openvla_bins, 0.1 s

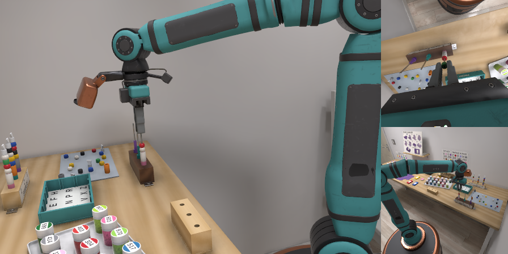R -139 3 911, 5 97 25, 34 22 -91, 13. Base. Camera 379, -6 -97 -25

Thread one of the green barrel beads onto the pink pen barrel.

127 130 129 128 128 128 1 128 128 128
